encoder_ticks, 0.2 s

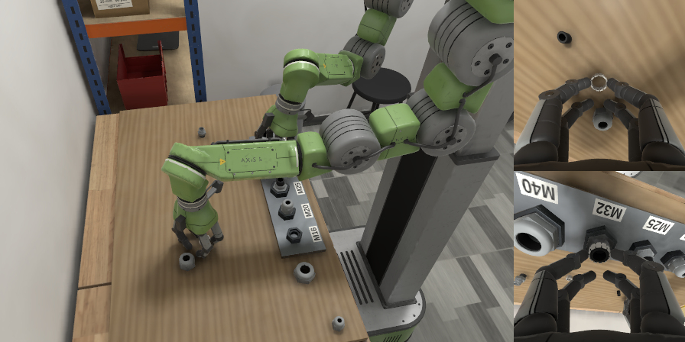R joints -37 -40 56 99 131 123 66, 363 -18 73, 28 8 -96, -29 96 -1, 30, tips 18 -23 147, 18 24 147, -18 13 144, -18 -13 144. L joints -2 3 65 26 38 -114 -7, 565 184 27, 0 0 -100, -69 72 0, 21, tips 18 18 147, 18 -20 147, -18 -16 147, -18 15 147. Torso joints 780. Base. Camera 547 740 832, -14 -68 -72, -98 19 1
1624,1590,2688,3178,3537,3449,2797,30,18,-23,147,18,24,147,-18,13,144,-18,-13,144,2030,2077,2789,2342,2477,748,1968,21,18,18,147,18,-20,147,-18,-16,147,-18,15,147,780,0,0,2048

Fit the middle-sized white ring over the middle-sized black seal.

1625,1591,2690,3177,3536,3451,2795,34,18,-24,147,18,25,147,-18,17,144,-18,-16,144,2030,2077,2788,2341,2477,748,1968,25,18,20,146,18,-21,146,-18,-12,147,-18,11,147,780,0,0,2048
